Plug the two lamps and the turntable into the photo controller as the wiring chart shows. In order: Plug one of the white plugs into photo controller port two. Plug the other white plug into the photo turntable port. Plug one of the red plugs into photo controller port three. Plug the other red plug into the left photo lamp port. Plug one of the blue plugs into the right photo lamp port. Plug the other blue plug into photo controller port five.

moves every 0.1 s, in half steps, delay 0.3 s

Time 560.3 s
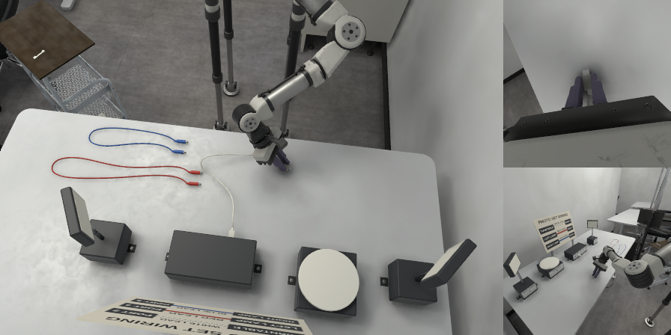C563 R527771387553581476458501409016e566696453

R523444453500532500500e529444506
R531448438500542500500e531442513
R535454431498550501500e531440520
R543466428498552501500e530442524
R545480430501552502500e527454527
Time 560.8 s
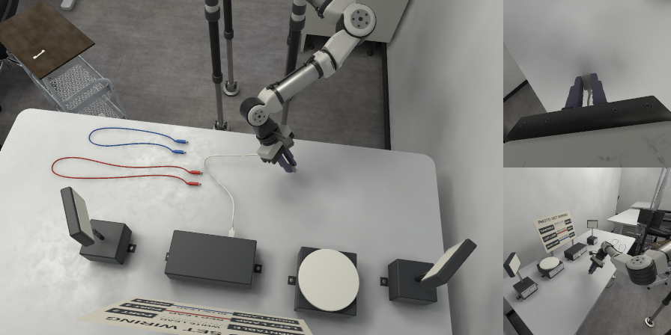C563 R531758379548581466442501419016e570687453

R547494429501552502500e519466521
R552504430498554501500e517470520
R552508432498554501500e509474510
R551510434501552502500e501474497
R545512436501552502500e492474481
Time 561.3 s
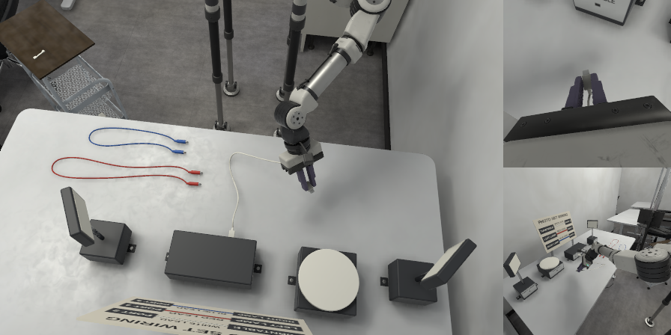C563 R542752359527581448411501455016e577674458

R537514436499550503500
R526514435498536501500
R515520439498522501500
R501528441500516500500
R496528447500512500500e462540457
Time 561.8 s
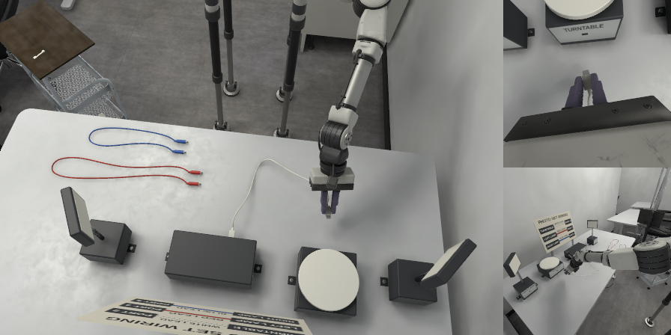C563 R554755342499581442400500501016e576667455

R494520468500506500500
hold
R500500500
hold
hold
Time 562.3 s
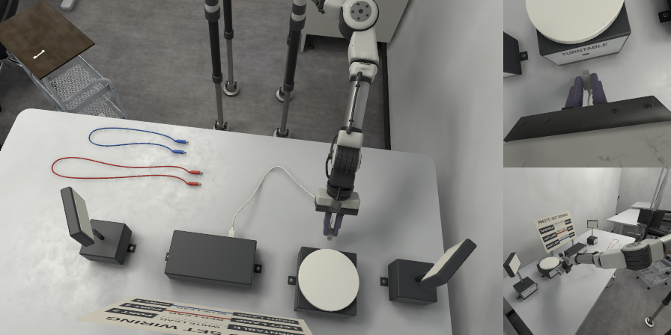C563 R554761329493581442401500513016e568675445

R501514516
R504526532
R505530538
R504530534
R503526524
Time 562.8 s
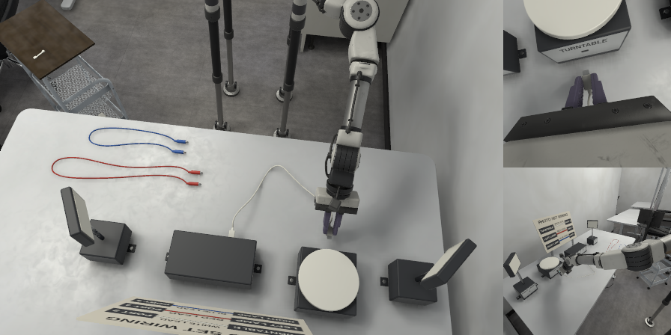C563 R554762332493581442401500512016e569675446

R500522513e501504504
R501520504
R502516499
R500510500
hold
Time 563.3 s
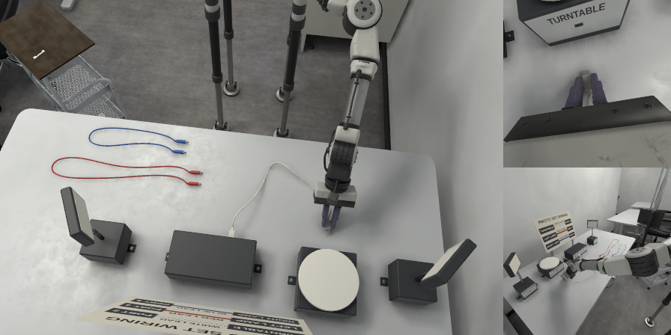C563 R555769338493581442401500512016e572677451

hold
hold
R500500500500502500512
hold
R500500500500500500500
hold
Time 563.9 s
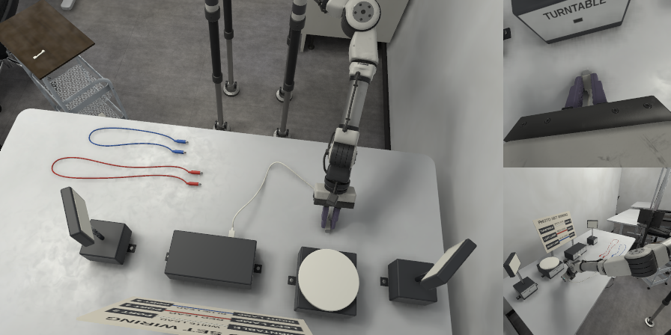C563 R555771338493581442401500513016e571678450

R500496500
R500476506
R502454514
R503442518e522454518
R501446516e518454517
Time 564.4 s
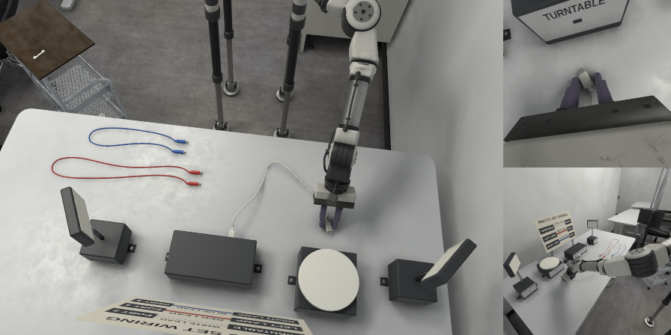C563 R555770338492581442401500513028e571678450

R501468510
hold
R500500500
hold
hold
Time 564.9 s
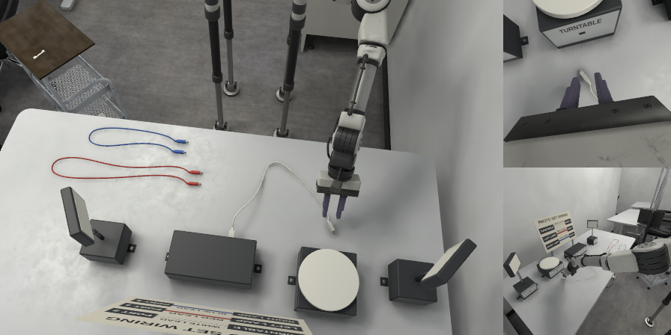C563 R556759342493581442401500513028e576669455

hold
R505508496500488513489
R509514495498476526500
R511516495497472532500
R509514495497472532500
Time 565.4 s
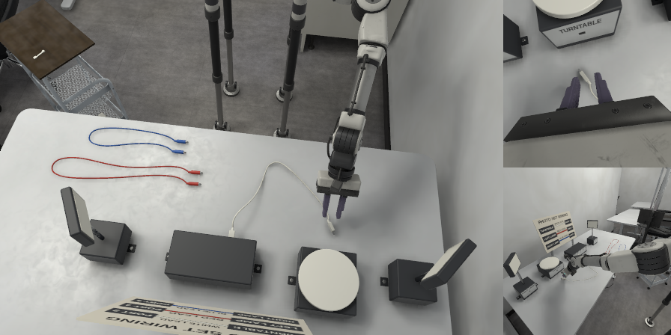C563 R556758342492581442401499512028e576669455

R511516495497472532500
R511516495497472532500
R511514495499472532500e499530509
R509514495499474530500
R507516496497480524500
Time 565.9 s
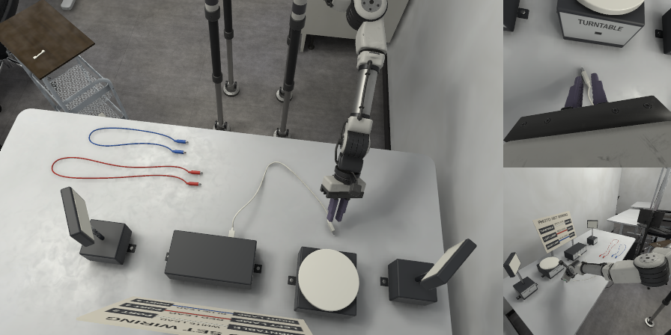C563 R559763340484576437406470486017e576679459

R506520498498486515500
R504520499500492506500
R501516497
R500510500
hold
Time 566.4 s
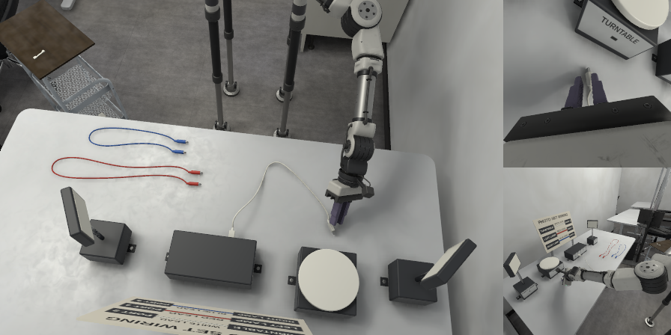C563 R560767339481572434419450470017e575688461

hold
R499498498
R499494496
R498498494500498500500
R498506494
hold
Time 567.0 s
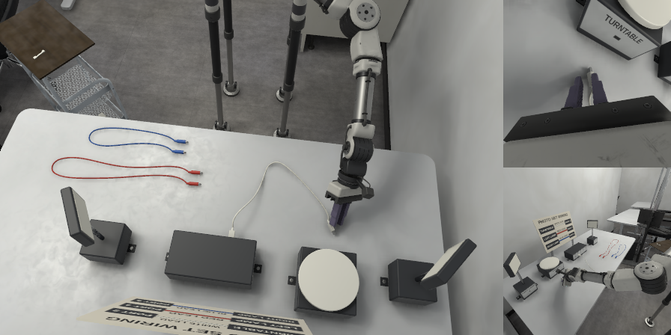C563 R561768339481572433419450469017e575689461

R500504500
hold
R500504500
hold
R496504499
R491504499
R489504497
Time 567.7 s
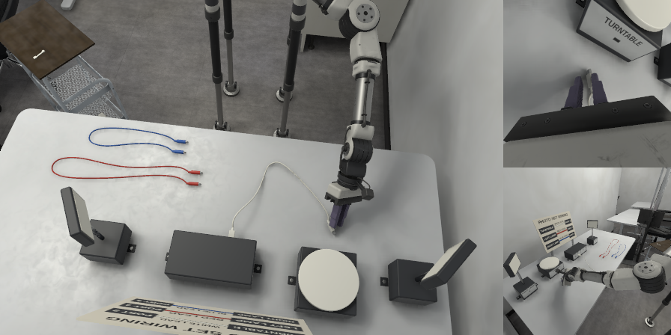C563 R560768338481572433419450469017e574689460

R488504495501500497500
R491506497505500488500e496466474
R493508498510500478500e492444461
R497510499514500471500e485442452
R498510501515500468500e481454453
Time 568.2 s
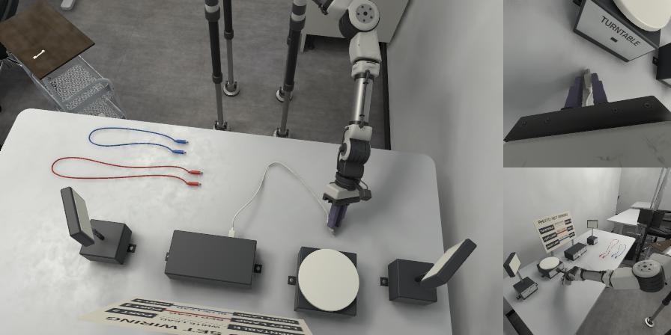C563 R559768337482572433419450469017e574688459

R498512501515500466500e476466457
R499510498514500464500e473478460
R497504499514500464500
R497504499513498469500
R499502498509500481500
